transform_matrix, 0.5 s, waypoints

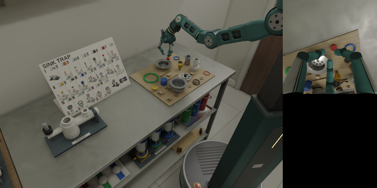R 580 319 68, -1 0 -100, -26 -97 0, 29, tips 0 -23 153, 20 11 152, -20 11 152. Base. Camera -589 584 783, 73 -5 -68, -9 -100 -2
matrix: 0.966 -0.259 -0.006 0.580 -0.259 -0.966 0.003 0.319 -0.007 -0.001 -1.000 0.068; gripper: 0.029; thumb: 0.000 -0.023 0.153; index: 0.020 0.011 0.152; middle: -0.020 0.011 0.152
base: 0.000 0.000 0.000

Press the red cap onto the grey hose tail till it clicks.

matrix: 0.961 -0.276 0.002 0.588 -0.276 -0.961 0.005 0.309 0.001 -0.005 -1.000 0.048; gripper: 0.030; thumb: 0.000 -0.024 0.153; index: 0.020 0.012 0.152; middle: -0.020 0.012 0.152
base: 0.000 0.000 0.001
